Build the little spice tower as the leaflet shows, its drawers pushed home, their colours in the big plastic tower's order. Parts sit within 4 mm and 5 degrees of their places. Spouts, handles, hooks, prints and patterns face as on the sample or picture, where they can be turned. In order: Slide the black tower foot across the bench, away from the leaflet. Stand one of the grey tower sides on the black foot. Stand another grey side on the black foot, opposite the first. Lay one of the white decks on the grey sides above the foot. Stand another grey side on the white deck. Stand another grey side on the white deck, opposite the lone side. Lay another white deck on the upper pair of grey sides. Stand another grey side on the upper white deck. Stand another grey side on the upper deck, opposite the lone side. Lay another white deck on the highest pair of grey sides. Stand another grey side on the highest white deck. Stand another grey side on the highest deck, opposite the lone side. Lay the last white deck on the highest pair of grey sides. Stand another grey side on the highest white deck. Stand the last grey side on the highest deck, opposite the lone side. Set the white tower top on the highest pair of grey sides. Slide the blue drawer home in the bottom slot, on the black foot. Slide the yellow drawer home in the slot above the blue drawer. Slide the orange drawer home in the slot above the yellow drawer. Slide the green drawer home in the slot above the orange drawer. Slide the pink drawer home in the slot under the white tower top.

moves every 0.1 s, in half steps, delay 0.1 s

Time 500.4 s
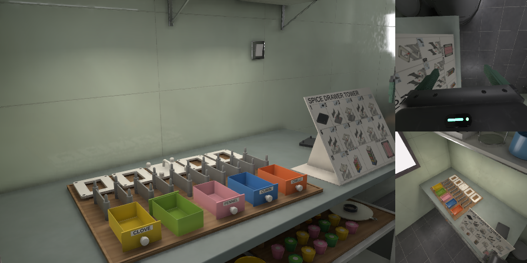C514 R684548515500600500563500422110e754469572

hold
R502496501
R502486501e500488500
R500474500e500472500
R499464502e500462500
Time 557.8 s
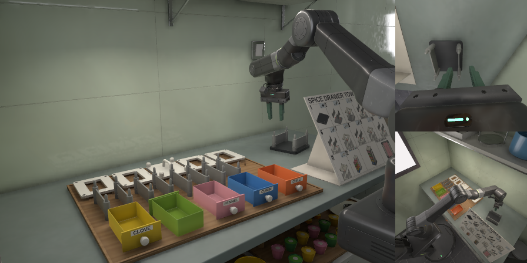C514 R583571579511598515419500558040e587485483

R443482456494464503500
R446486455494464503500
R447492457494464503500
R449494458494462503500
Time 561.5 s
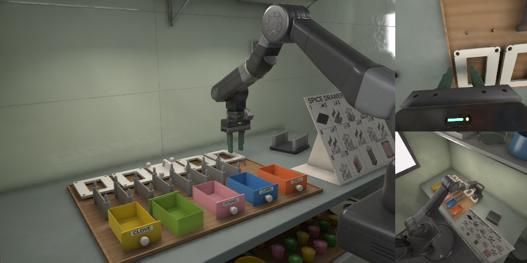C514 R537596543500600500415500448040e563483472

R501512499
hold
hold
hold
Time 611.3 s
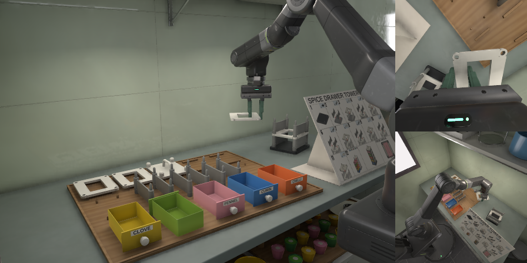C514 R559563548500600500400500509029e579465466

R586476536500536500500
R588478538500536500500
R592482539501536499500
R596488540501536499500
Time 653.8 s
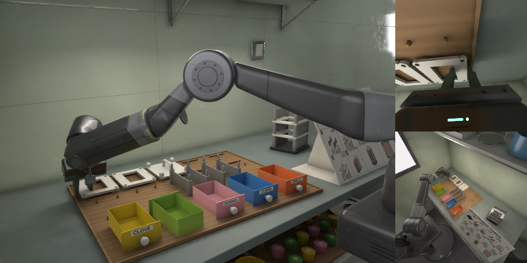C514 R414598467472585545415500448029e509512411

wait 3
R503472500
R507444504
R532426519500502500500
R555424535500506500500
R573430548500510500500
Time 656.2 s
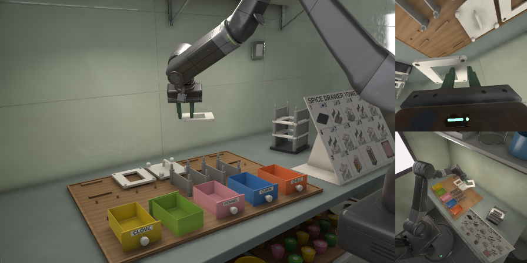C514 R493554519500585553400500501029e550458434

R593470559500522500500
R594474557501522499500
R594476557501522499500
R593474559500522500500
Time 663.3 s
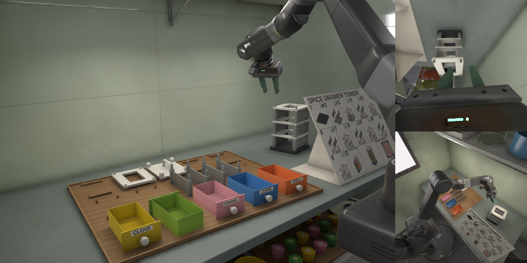C514 R574540565529587541419500559040e581457458

R422510420489474506500
R422514420487472505500
R422516417487472505500
R423518418486470506500
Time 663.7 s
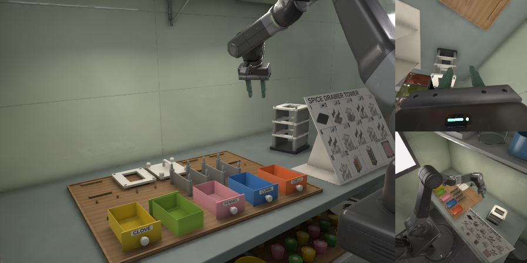C514 R556543547517591538409500541040e577450448

R423518418486470506500
R423520418486470503500
R423522418486468503500
R426524418485468502500
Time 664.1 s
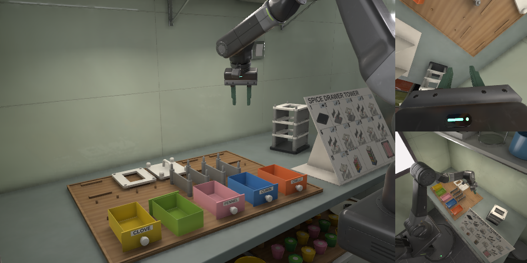C514 R539547529506595532402500519040e573447439

R427524419486470501500
R427526419486470501500
R426528418486470501500
R427528419486470501500
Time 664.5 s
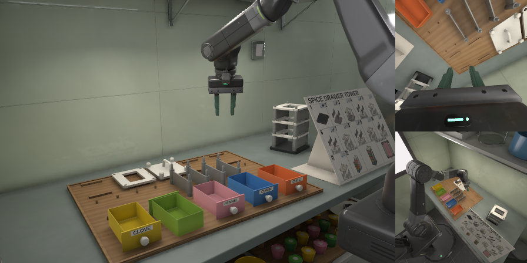C514 R522553511499598522400500495040e567447434

R429528421486470498500
R430530419487470496500
R430532419489472498500
R432538423489474498500
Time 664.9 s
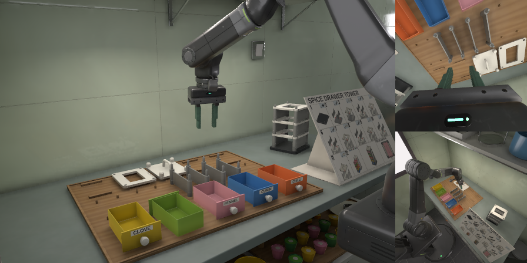C514 R506560493497599512404501472040e559450430

R436546427489476498500
R444556434490478496500
R453560445493482496500
R469554463494486497500
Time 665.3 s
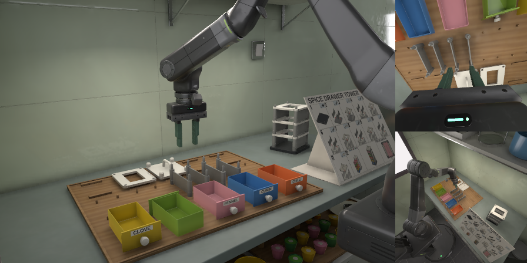C514 R491570477499600503411500455040e548456427

R488540481496490499500
R498520493
R501506499
hold
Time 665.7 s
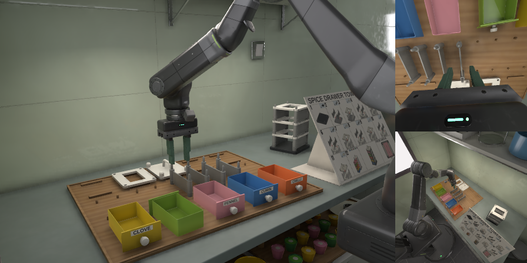C514 R486580472501600500415501448040e541462426

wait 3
R504498501
R506498503
hold
hold
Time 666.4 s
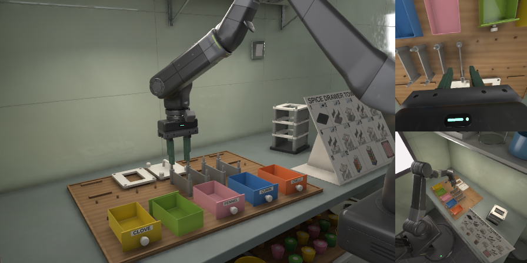C514 R486580472500600500414500448040e542462427

hold
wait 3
R503520500
R503544500
R503558500
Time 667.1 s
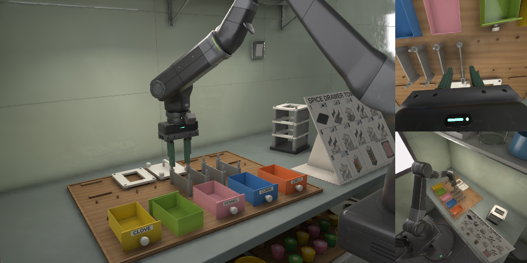C514 R487583472500600500414500448040e541463427

R503558500
R504552498
R503540497
R501520499
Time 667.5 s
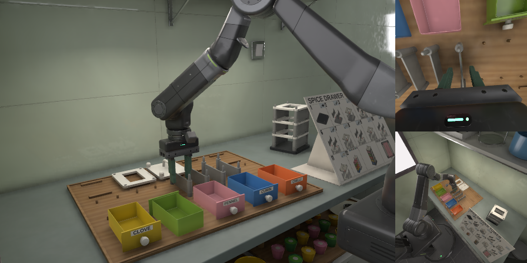C514 R487596472501600500414501448040e536470430

hold
R503498500
hold
R503498500499500501460
hold
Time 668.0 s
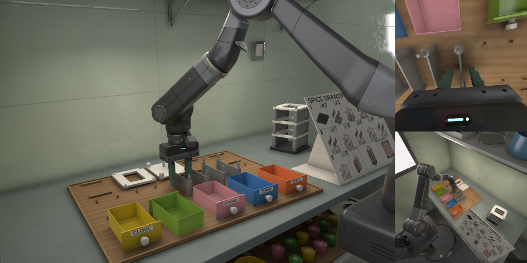C514 R487597472500600500414500448040e535471430

hold
hold
hold
hold
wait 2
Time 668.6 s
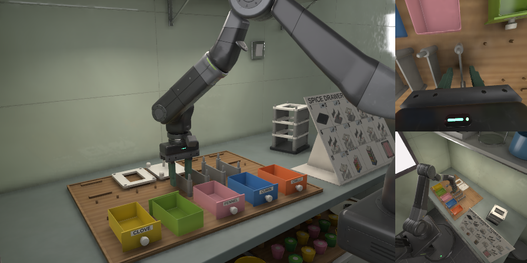C514 R487597472500600500414500448035e535471430

hold
hold
hold
hold
R503470500
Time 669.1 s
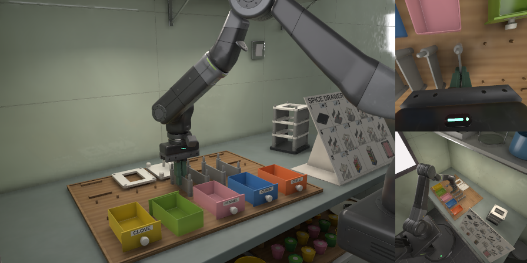C514 R487597472500600500414500448003e535471430

R506438503
R520416516500504500500
R537412531500508500500
R554420545500514500500
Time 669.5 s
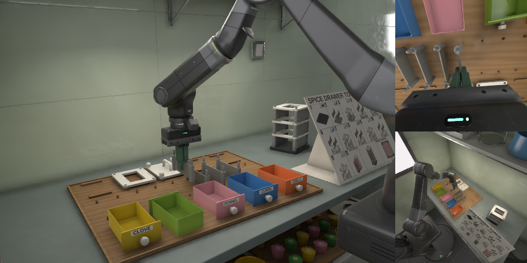C514 R489584475500600500413500450003e540465429

R567432554500518500500
R573442559500520500500
R576448562501522499500
R580452563501524499500
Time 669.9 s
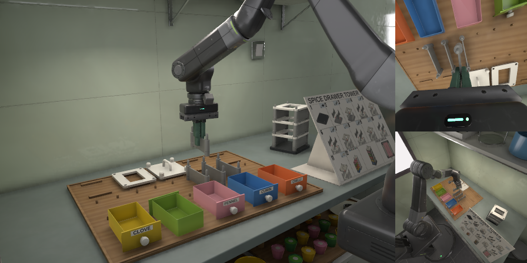C514 R504569487499600500407499463003e553455432

R582456562500524500500
R582458562500524500500
R580460563500526500500
R582460562500526500500
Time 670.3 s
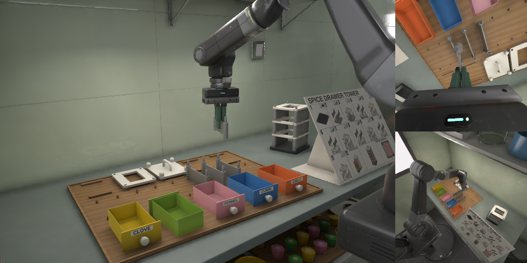C514 R522560501499600500402499481003e564450437

R583460563501526499500
R583460563501528499500
R582462562499528499500
R582464562500528500500
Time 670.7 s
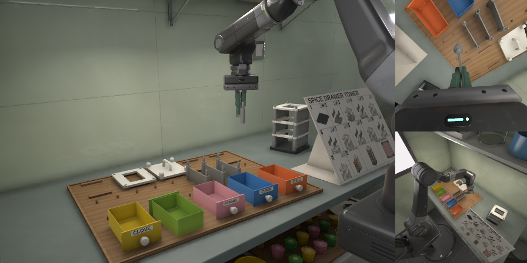C514 R540551516499600500400499502003e574448441

R585466562501528499500
R585464562501528499500
R582466562500528500500
R585470562500528500500
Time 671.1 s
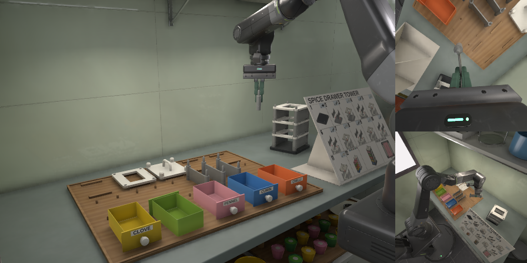C514 R558544530500600500403500523003e582448447

R585472562500526500500
R585472562500526500500
R586474563501526499500
R586480563501524499500
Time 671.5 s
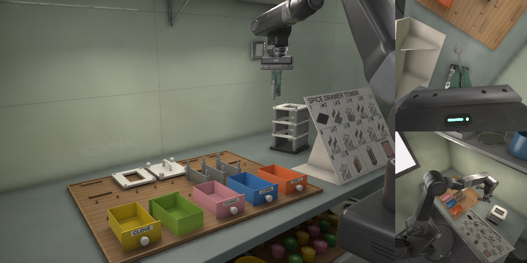C514 R577537544499600499410499543003e590452455

R585486565501524499500
R585494565500522500500
R585502562500522500500
R580518558501520499500
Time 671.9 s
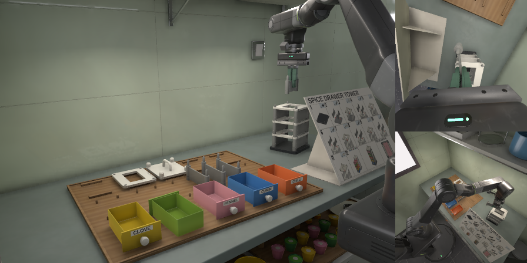C514 R596535559499600499419500558003e597459467

R569532553501516499500
R544538532500512500500
R520536513501508501500
R506520503503504500500
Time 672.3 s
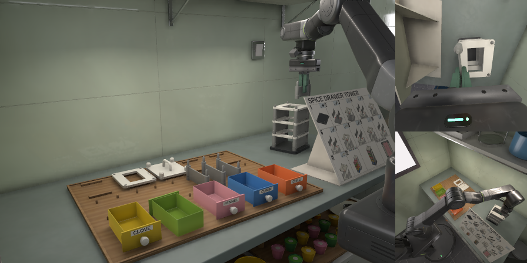C514 R609543569499600499426500568003e603471477

hold
hold
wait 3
R497498494
R495498493
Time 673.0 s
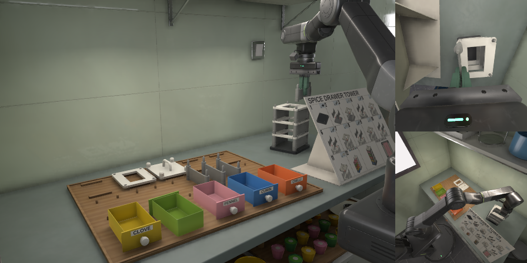C514 R609545570499600500427500568003e603471478

hold
hold
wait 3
R500510497
R501524499
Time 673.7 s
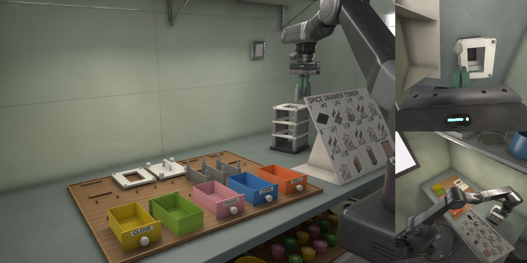C514 R609545569499600500427500568003e603471478

R501526499
R500518497
R500514497
R500514497
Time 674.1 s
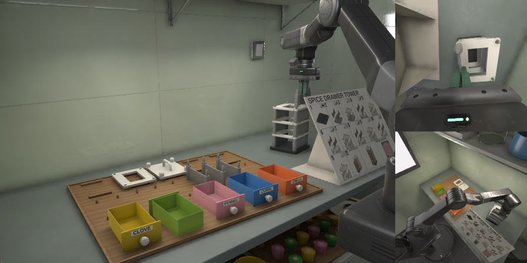C514 R609550569499600500427500568003e603472479

R500520497
R500522497
R500518497
hold
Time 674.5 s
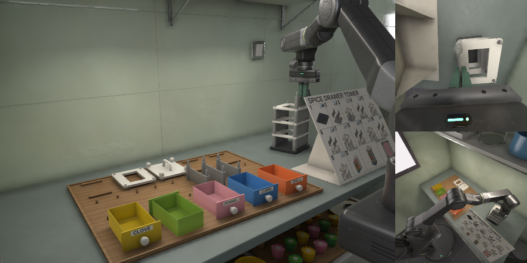C514 R609552569500600500427499568004e603473479

R500508497
R500504497
R500502497
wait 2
R500500497500500500537
hold
R500498497
hold
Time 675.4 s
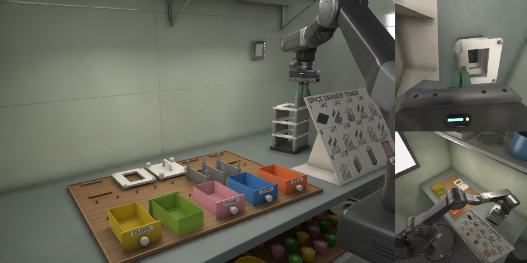C514 R609552569500600500427500568004e603473479

hold
hold
hold
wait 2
R500470497
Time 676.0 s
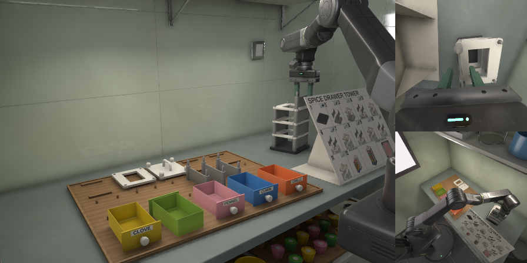C514 R609552569500600500427500568040e603473479

R498440496
R495416493
R488408486
R465420467500494500500
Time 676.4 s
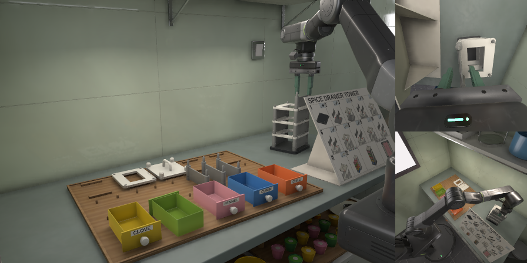C514 R609541569500600500427500568040e603470477

R439444449501488499500
R425474436503484497500
R422496434503480497500
R422512434503478497500
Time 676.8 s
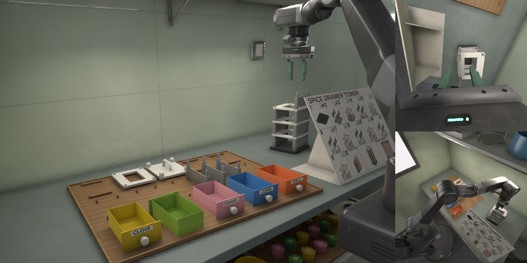C514 R597529560501600501422500562040e598459467

R422520434506476497500
R422524434506474497500
R421526432504474498500
R421528435504472498500
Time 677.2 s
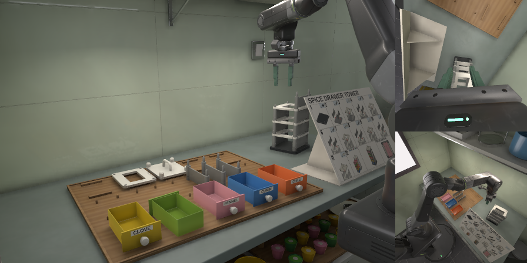C514 R580533545503600505412500547040e591450454

R422528437506472497500
R422528437507472498500
R422530437506470500500
R424530435506470500500
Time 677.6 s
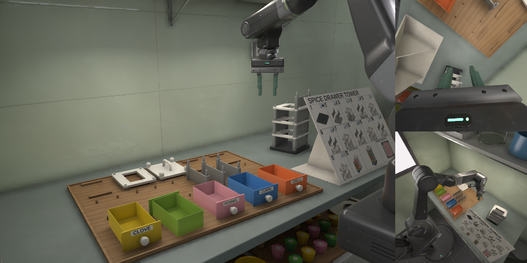C514 R562540532503599510404500527040e585445444

R423530437506470500500
R422530437506470500500
R424532438507470501500
R424532438507470501500
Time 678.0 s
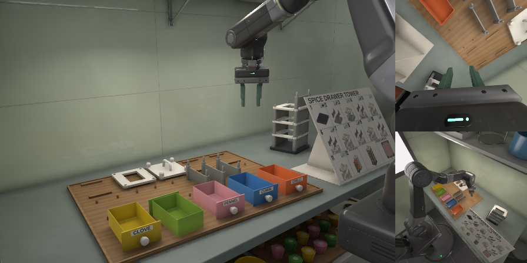C514 R545547518501599515400500504040e579443436

R425532436507472501500
R424534438506472503500
R424536438504472501500
R424538438504474501500
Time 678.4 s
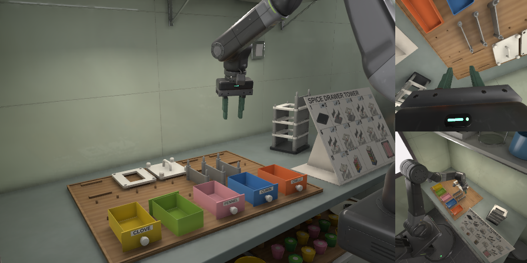C514 R528555504496598520402500481040e572443430

R425540439506474503500
R428544439504474504500
R431550442504476504500
R439556449503480503500
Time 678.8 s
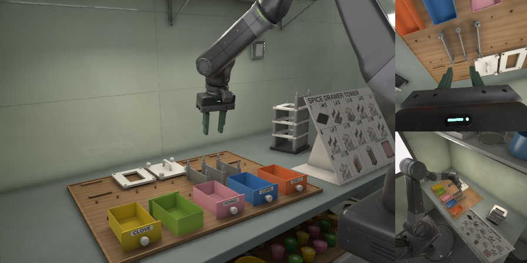C514 R511564490491597522408500462040e562446426

R449558458503482503500
R468552473503486503500
R487538485501492501500
R497520494
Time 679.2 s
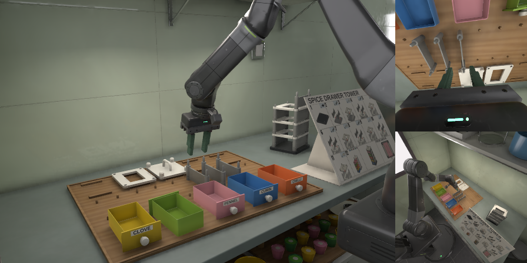C514 R499577481487596524414500449040e552452425

hold
hold
hold
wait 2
R507500501
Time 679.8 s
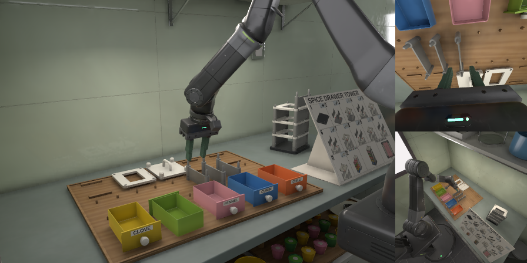C514 R498580481486596523414500448040e550454425

hold
hold
hold
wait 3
R501520499
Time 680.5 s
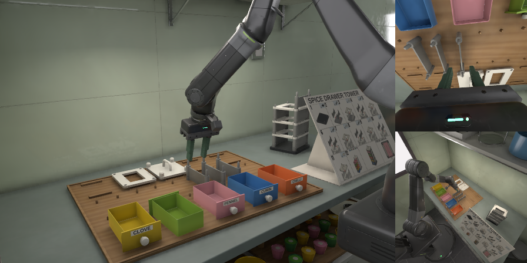C514 R499580481486596523414500448040e551454425

R501544499
R500558500
R503558500
R503550500
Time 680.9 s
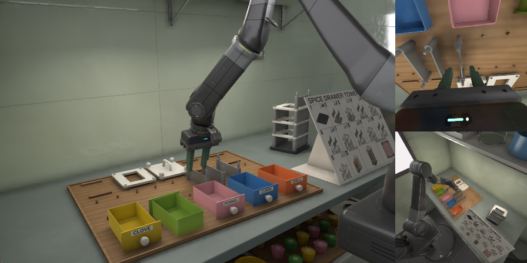C514 R499590481486596523414500448040e546458428

R503540500
R501522499
hold
hold
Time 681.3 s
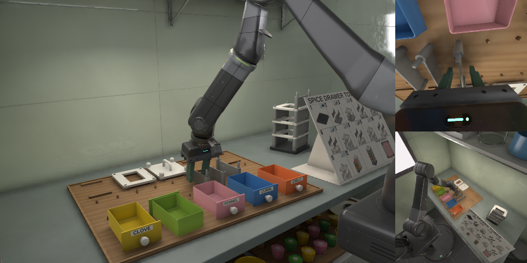C514 R499597481486596523414500448040e542464431

hold
R503498500501498501460
hold
R503498500500500500500
hold
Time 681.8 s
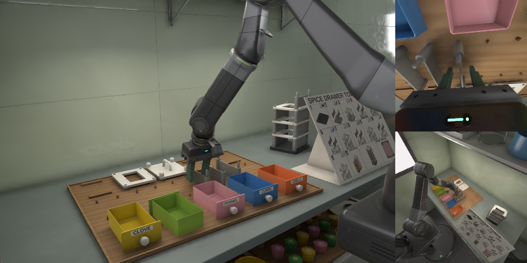C514 R499597481485596524415500448040e542464431

hold
hold
hold
hold
R503470500
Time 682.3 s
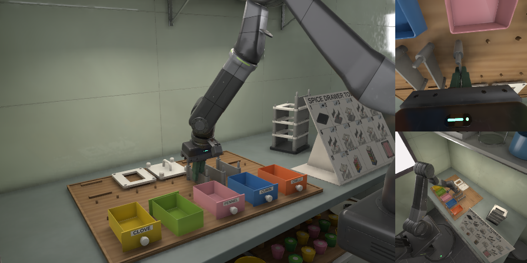C514 R499597481486596524415500448003e542464431

R506442503
R519420515499504501500
R532412533500510500500
R546416551500516500500
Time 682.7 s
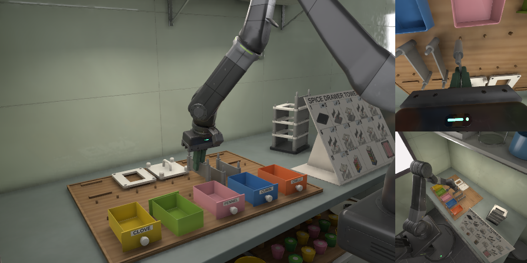C514 R500587483486596524414500449003e548457428

R555428559500520500500
R561436567500522500500
R564444570500524500500
R565450571501526499500
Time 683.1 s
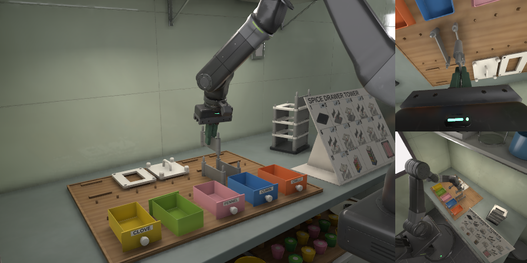C514 R512570495489596525408499462003e560449430

R567452572501526499500
R568456574500528500500
R568458574500528500500
R568460574501528499500
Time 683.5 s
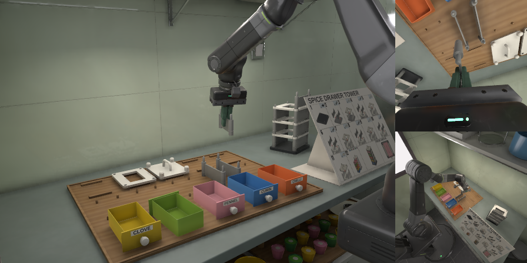C514 R526560512494596527402499481003e569447435

R569460575501530499500
R569462575501530501500
R569464575501530501500
R569466575501530499500
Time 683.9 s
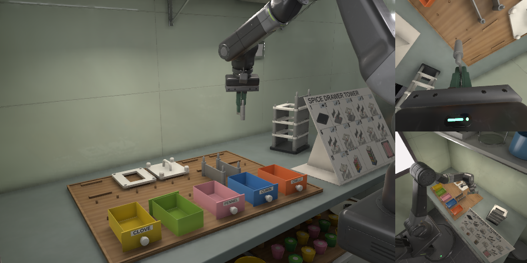C514 R541551529500596527400499504003e575447441

R569466575501530499500
R569468575501530499500
R569470575500530500500
R569472575500530500500
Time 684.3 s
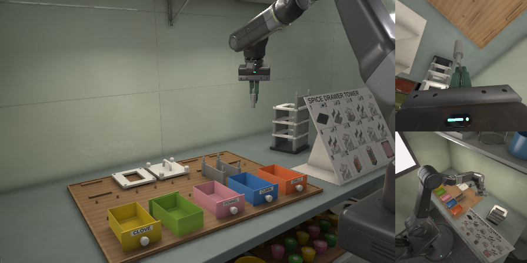C514 R557544546507596527404500527003e580451450

R569474575501528499500
R571476576501528499500
R571480576500526500500
R571488576501524501500
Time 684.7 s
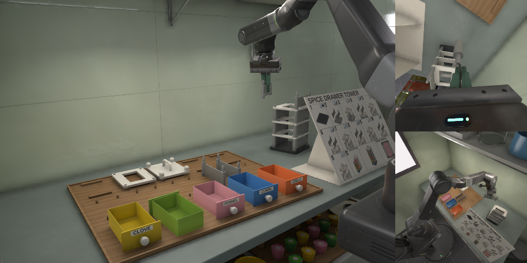C514 R572538563513596524412500548003e584459462

R569496575503524500500
R565510571501522499500
R559524563501518499500
R540532539501512499500
